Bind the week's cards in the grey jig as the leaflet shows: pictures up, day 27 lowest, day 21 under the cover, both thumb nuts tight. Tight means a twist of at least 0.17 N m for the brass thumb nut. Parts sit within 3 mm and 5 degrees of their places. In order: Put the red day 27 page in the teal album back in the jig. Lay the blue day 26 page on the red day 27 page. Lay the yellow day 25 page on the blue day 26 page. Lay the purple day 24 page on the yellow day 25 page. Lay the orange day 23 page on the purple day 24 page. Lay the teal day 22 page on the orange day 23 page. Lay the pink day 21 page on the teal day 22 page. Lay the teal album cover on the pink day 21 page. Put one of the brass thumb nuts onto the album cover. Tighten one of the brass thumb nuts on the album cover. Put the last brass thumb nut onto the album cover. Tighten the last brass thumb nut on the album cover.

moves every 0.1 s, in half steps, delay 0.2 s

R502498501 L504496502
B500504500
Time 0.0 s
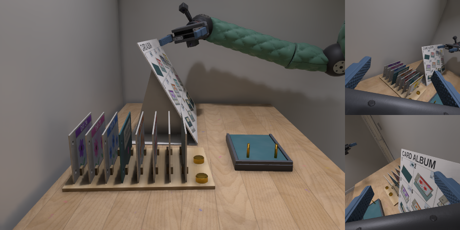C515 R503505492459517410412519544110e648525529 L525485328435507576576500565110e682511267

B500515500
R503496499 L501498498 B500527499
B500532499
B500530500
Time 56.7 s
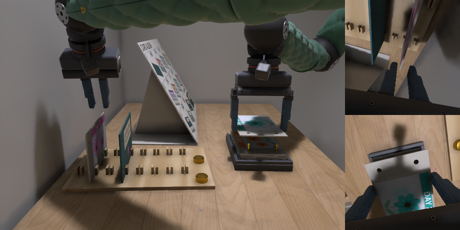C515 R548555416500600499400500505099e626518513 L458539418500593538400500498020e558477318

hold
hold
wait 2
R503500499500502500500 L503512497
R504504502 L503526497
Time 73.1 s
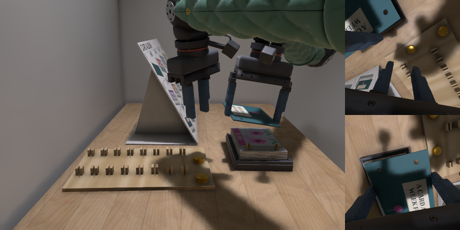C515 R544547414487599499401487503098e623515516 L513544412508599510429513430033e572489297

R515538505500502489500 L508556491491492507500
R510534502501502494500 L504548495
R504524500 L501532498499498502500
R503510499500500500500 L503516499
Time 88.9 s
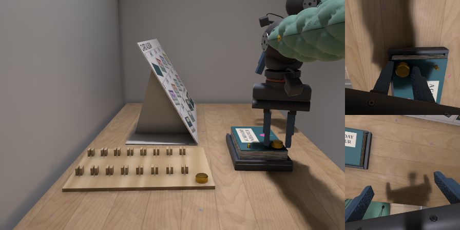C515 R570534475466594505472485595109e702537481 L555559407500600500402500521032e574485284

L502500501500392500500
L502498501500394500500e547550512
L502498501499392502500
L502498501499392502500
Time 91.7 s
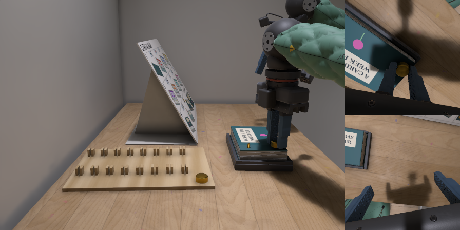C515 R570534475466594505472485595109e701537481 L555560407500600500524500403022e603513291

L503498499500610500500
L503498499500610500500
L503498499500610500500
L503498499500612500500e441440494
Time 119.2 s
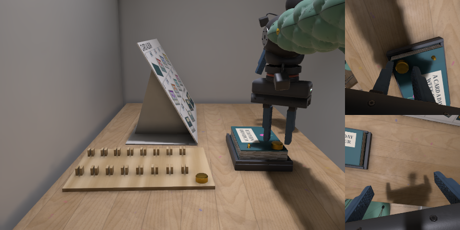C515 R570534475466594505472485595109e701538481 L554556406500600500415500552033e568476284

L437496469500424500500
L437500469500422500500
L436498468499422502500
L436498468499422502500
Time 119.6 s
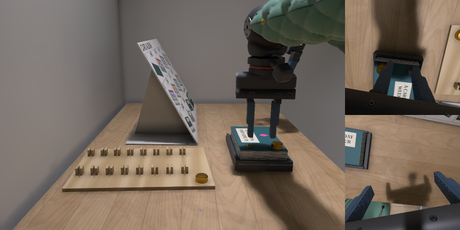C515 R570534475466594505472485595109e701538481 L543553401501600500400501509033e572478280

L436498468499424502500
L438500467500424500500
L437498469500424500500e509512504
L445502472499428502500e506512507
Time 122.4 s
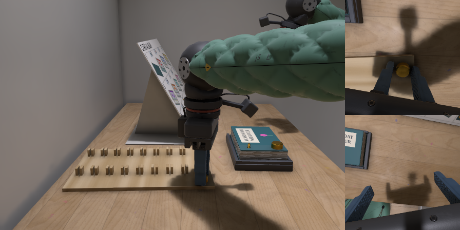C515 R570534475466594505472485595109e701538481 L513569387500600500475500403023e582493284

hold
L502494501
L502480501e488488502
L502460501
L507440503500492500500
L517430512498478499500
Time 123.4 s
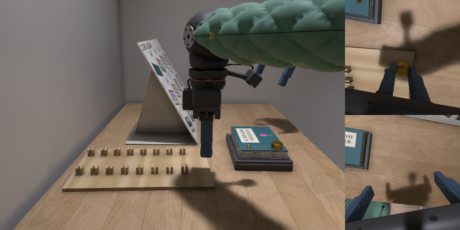C515 R570534475466594505472485595109e701538481 L516555390500600500493500400022e582492282

L553484543500418500500e529548539
L552484540500420500500e534550543
L553484538500424500500
L548486534498428499500
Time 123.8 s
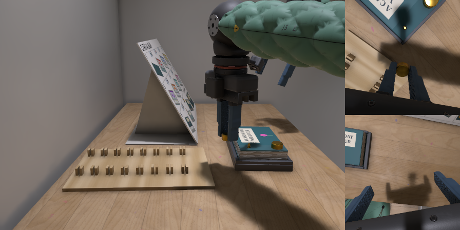C515 R570534475466594505472485595109e701538481 L528551399500600500552500415022e589502288

L539490530498436499500
L530494522499450502500
L519504512499464502500e521520522
L511508505500472500500e513514514
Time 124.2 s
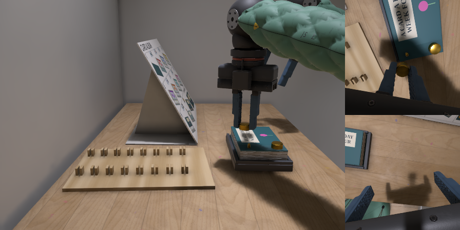C515 R570534475466594505472485595109e701538481 L538549407501600500589499454022e598513298

L504506500500486500500
L503502499500496500500
hold
hold
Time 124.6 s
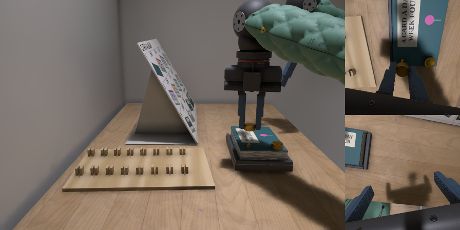C515 R570534475466594505472485595109e701538481 L541550408500600500596500474022e602517301

hold
hold
hold
L502498496
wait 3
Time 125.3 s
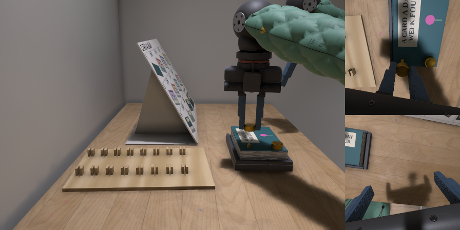C515 R570534475466594505472485595109e701538481 L540550408500600500597500474022e602517301

L502504496
L502514494
L502520496
L501520498
L503518499
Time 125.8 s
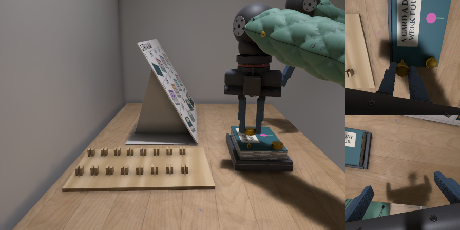C515 R570534475466594505472485595109e701538481 L540553407500600500597500474022e603517300

L503514499
L503510499
L503508499
L503506499
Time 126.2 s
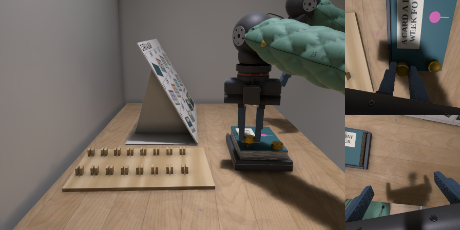C515 R570534475466594505472485595109e701538481 L540557407500600500597500474022e604518300

L500504500
L501506498
L503506499500508500500
L501500498499546502500e469474482
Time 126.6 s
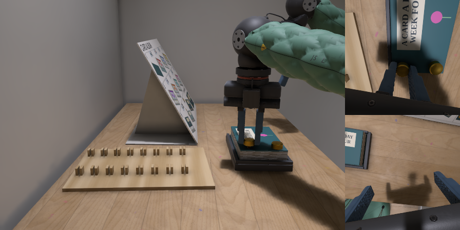C515 R570534475466594505472485595109e701538481 L540559408500600500596500474022e605518300

L501500498500586500500
L501500498500606500500e437446469
L501500498500612500500
L501500498500610500500
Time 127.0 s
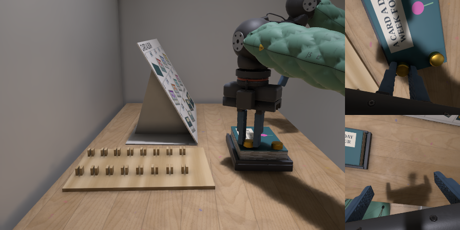C515 R570534475466594505472485595109e701538481 L540559408500600500576500435022e599514297

L501500498499608502500e444444478
L501500498499610502500
L501500498500610500500
L501500498500610500500e452444490
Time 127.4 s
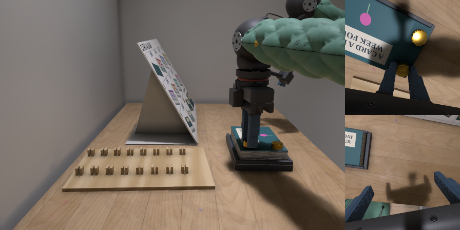C515 R570534475466594505472485595109e701538481 L540559408500600500504500400022e587502291

L501500498500610500500
L501500498499612502500
L501500498499610502500
L501500498500610500500e458448501
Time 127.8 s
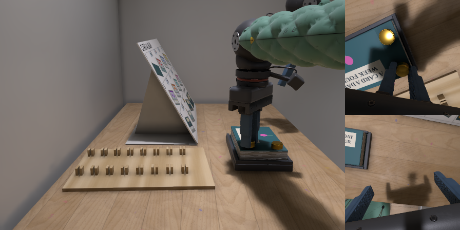C515 R570534475466594505472485595109e701538481 L540559408500600500429500430022e577490288

L501500498500612500500
L501500498500612500500
L501500498499612502500e462448507
L503500499499610502500
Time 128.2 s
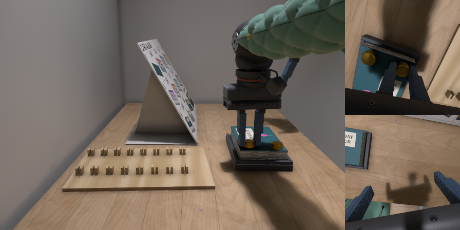C515 R570534475466594505472485595109e701538481 L540559408500600500400500505022e568479288

L503500499500610500500
L503500499500612500500
L503500497500612500500e468450514
L503500497500612500500
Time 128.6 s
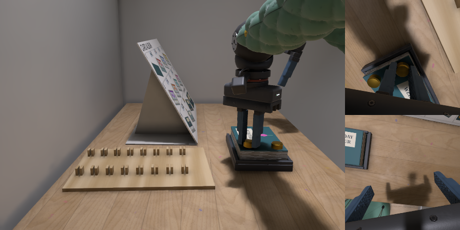C515 R570534475466594505472485595109e701538481 L540559408500600500436500577022e561469289

L503500497500612500500
L503500497500612500500
L503500497500612500500e473456521
L503500497500612500500
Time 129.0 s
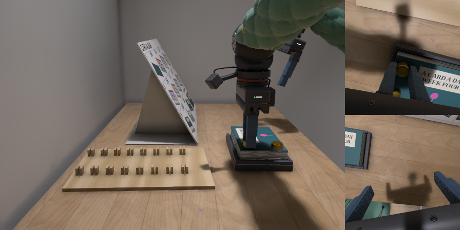C515 R570534475466594505472485595109e701538481 L540559408500600500513500599022e555458291

L502500496500604500500
L502500496500566500500e485472515
hold
hold
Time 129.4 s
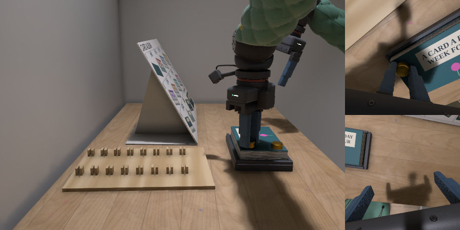C515 R570534475466594505472485595109e701538481 L540559408500600500578500562022e550449295

hold
L501498498
hold
hold
hold
L503498499
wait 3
L503498499500500500510
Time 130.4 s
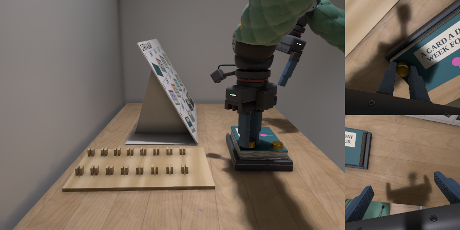C515 R570534475466594505472485595109e701538481 L540559408500600500581500559022e549447296

hold
hold
hold
L501496498500490500500
L501498498500450500500
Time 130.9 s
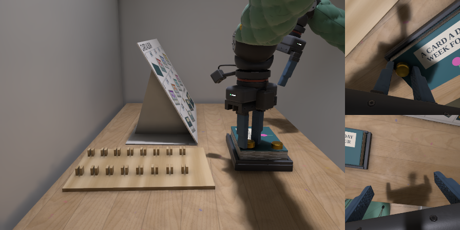C515 R570534475466594505472485595109e701538481 L540559408500600500581500559032e549447296

L503500499500412500500
L503500497499392502500
L503498499499390502500
L503498499500390500500e524546489
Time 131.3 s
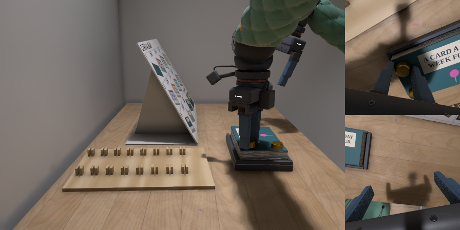C515 R570534475466594505472485595109e701538481 L540560408501600500556500583032e551451294

L500498500500390500500
L500498500499390502500
L504498500499390502500
L503498499499390502500e528548495
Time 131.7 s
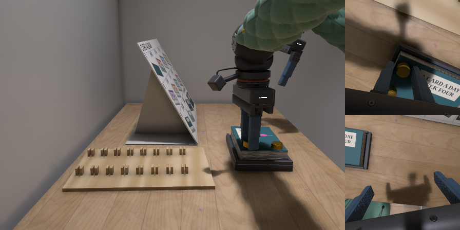C515 R570534475466594505472485595109e701538481 L540559407501600500476500597032e557461290

L502498501500390500500
L500498500500388500500
L503498499500390500500e531546498
L503498499499390502500
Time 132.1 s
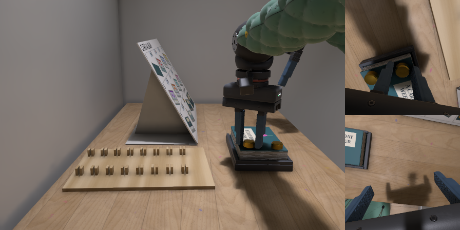C515 R570534475466594505472485595109e701538481 L540560408500600500412500548032e563472288

L502496501499390502500
L502498501500392500500
L502498501500398500500e533546505
L503498499499424502500
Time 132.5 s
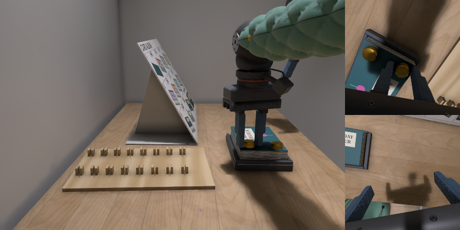C515 R570534475466594505472485595109e701538481 L540559407500600500406500467032e571483287

L501498498499452502500
L500498500500462500500
L502498501500464500500
L503496499500464500500
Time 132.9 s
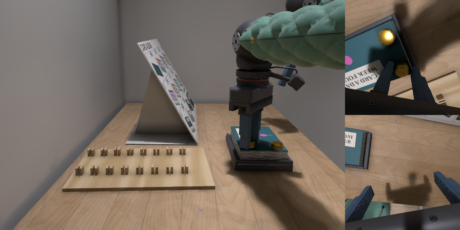C515 R570534475466594505472485595109e701538481 L540559407500600500440500420032e577490288

L504498500500458500500
L502498501499432502500e524530510
L502498501499404502500
L502496501500394500500
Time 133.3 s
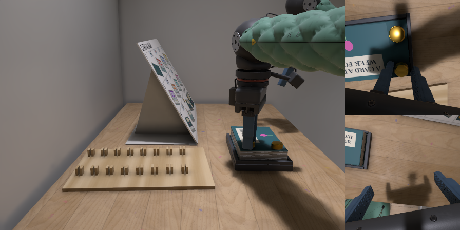C515 R570534475466594505472485595109e701538481 L540559407500600500466500406032e581495289

L503498499500390500500e549552523
L501498498499390502500
L502498501499388502500
L502498501500390500500e555552535
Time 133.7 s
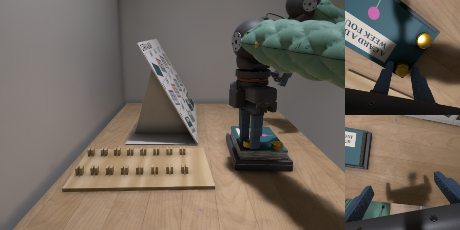C515 R570534475466594505472485595109e701538481 L540559407501600500540500408032e590505292

L503498499500402500500
L503498499499440502500
hold
hold
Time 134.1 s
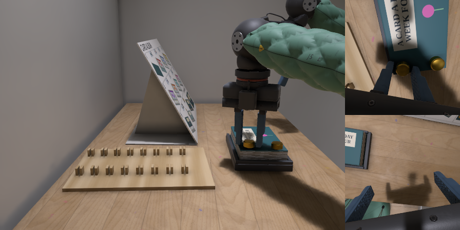C515 R570534475466594505472485595109e701538481 L540559407501600500594499466032e603516299

L501498498500502500468
hold
hold
hold
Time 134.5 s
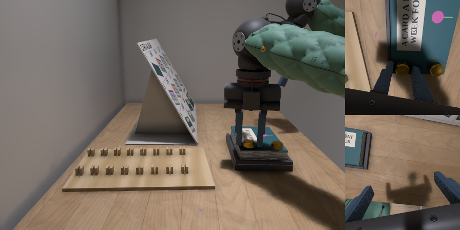C515 R570534475466594505472485595109e701538481 L540559408500600500597500474032e604518300

L503498499500510500500
L503498499500550500500
L503498499500590500500e443454471
L503498499500606500500
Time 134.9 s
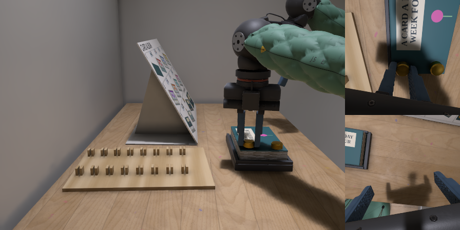C515 R570534475466594505472485595109e701538481 L540559407500600500596500471022e604517299

L503498499500608500500
L503498499500612500500e440442476
L503498499500612500500
L503498499500612500500
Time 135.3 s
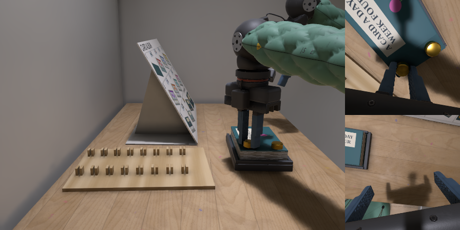C515 R570534475466594505472485595109e701538481 L540559408500600500551500414022e592507293

L503498499500608500500e450444489
L501498498500608500500
L501498498500610500500
L502498496500610500500
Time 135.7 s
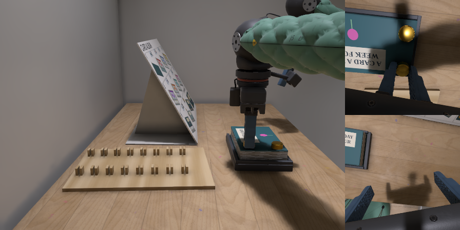C515 R570534475466594505472485595109e701538481 L540559408500600500471500404022e581495289

L502498496500610500500e455446498
L502498496500610500500
L502498496499610502500
L502498496499612502500e462448507
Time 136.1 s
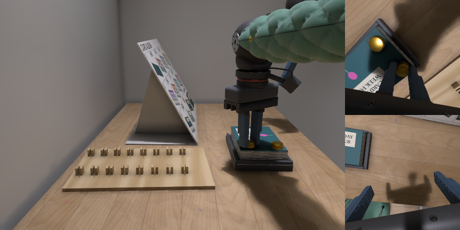C515 R570534475466594505472485595109e701538481 L540559408500600500410500457022e572484288

L502498496500612500500
L501498498500610500500
L502498496499602502500
L502498496499576502500e474464510
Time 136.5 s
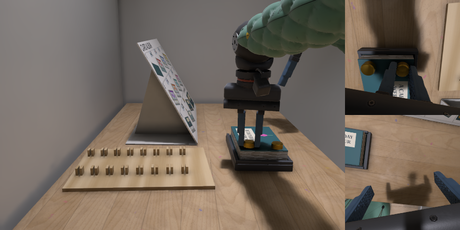C515 R570534475466594505472485595109e701538481 L540560408500600500407500538022e564473288

L502498496499552502500
L502498496499538502500
L502498496500536500500
L502498496500536500500
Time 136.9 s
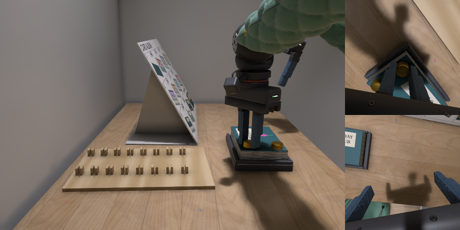C515 R570534475466594505472485595109e701538481 L540560408500600500444500583022e559465289

L501498498499544502500
L501498498499570502500
L501498498500596500500
L501498498500606500500e472452520
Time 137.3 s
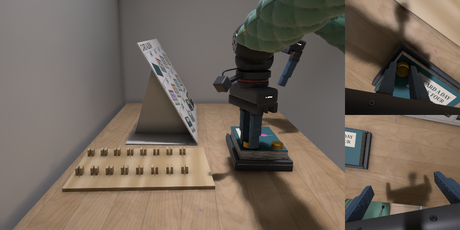C515 R570534475466594505472485595109e701538481 L540560408500600500471500596022e557462290

L501498498499608502500
L501498498499610502500
L501498498500600500500
L501498498500558500500
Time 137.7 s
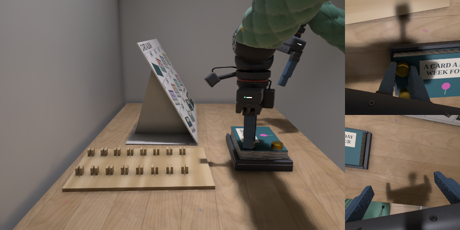C515 R570534475466594505472485595109e701538481 L540560408500600500545500589022e551452294

L501498498500520500500
hold
hold
L501498498500500500510
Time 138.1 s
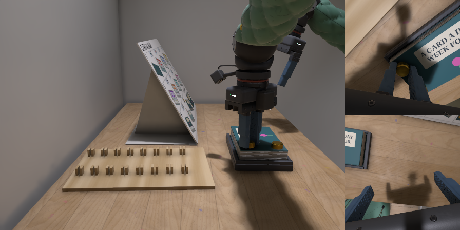C515 R570534475466594505472485595109e701538481 L540560408500600500581500559022e549447296

hold
hold
L503498499
L503498499500488500500
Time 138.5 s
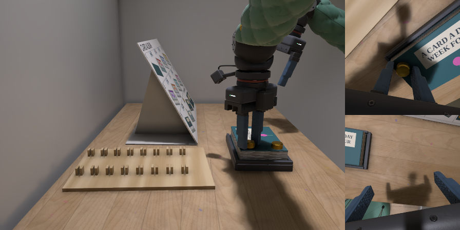C515 R570534475466594505472485595109e701538481 L540560407500600500581500558032e549447296

L503498499499448502500
L502498501499410502500e517538490
L504498500500394500500
L503498499500390500500
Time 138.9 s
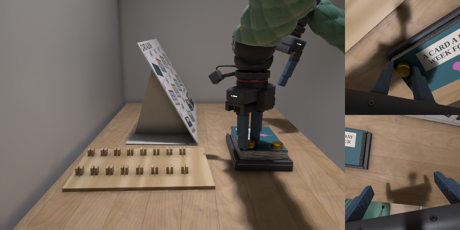C515 R570534475466594505472485595109e701538481 L540560407500600500570500572032e550449295

L503498499500390500500e523544488
L500496500499390502500
L502498501499390502500
L503498499500392500500
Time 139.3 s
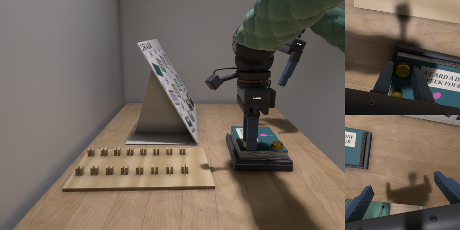C515 R570534475466594505472485595109e701538481 L540560407500600500496500600032e555459291

L503498499500390500500
L503498499500392500500e528544497
L503498499499392502500
L500498500499392502500
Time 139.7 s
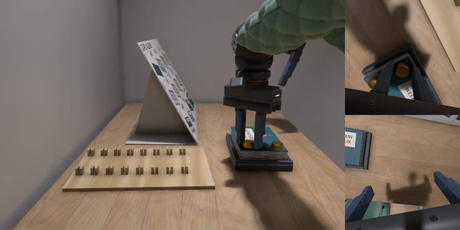C515 R570534475466594505472485595109e701538481 L540560408500600500423500564032e561469289

L502498501500392500500
L502498501500392500500
L503498499500390500500e533546504
L503498499499390502500
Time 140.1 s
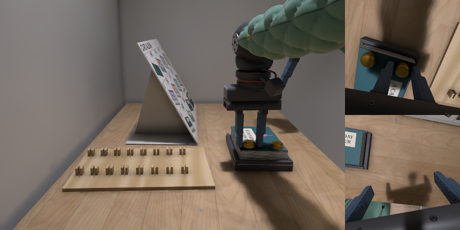C515 R570534475466594505472485595109e701538481 L540560407500600500401500488032e569480287

L502498501499390502500
L502498501500392500500
L501498498500390500500e540550513
L503498499499392502500
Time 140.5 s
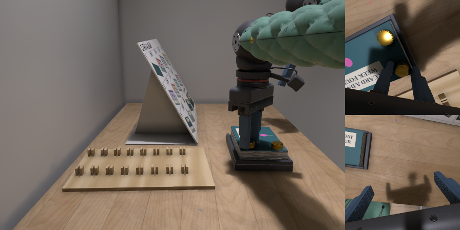C515 R570534475466594505472485595109e701538481 L540560408500600500442500418032e577491288

L502498501499390502500
L502498501500390500500e549552523
L502498501500390500500
L502498501499390502500
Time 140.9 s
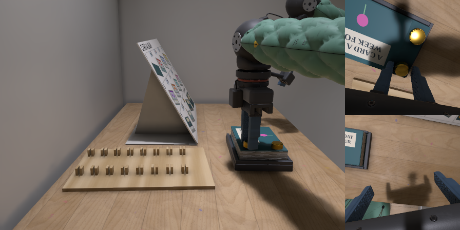C515 R570534475466594505472485595109e701538481 L540559407500600500521500402032e587502291

L503498499499392502500e553552534
L503498499499400502500
L502498501499442502500
hold
